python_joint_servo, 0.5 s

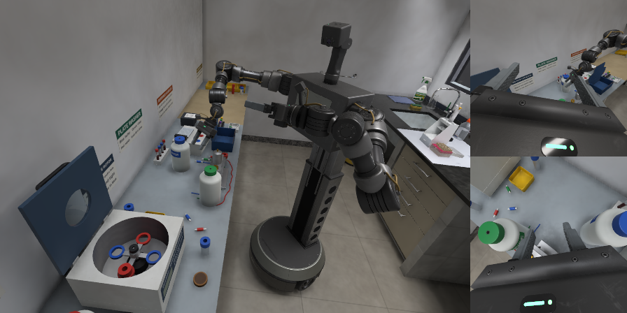R joints 97 48 -113 112 -44 -30 -52, 607 -275 262, 60 14 -79, 28 -96 4, 56. L joints 69 46 -23 115 -56 8 -104, 547 154 645, 41 -91 -7, -87 -37 -33, 110. Torso joints 864. Base. Camera 983 775 940, -42 -72 -56, -88 46 7
right.servo_j([1.687, 0.832, -1.969, 1.953, -0.774, -0.521, -0.906])
right.gripper.move(0.056)
left.servo_j([1.201, 0.797, -0.404, 2.013, -0.975, 0.139, -1.814])
left.gripper.move(0.110)
torso.move(0.864)
base.move(0.000, 0.000, 0.000)

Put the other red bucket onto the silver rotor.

right.servo_j([1.685, 0.823, -1.968, 1.944, -0.776, -0.519, -0.904])
left.servo_j([1.199, 0.798, -0.405, 2.009, -0.974, 0.141, -1.818])
base.move(-0.061, 0.006, -0.195)
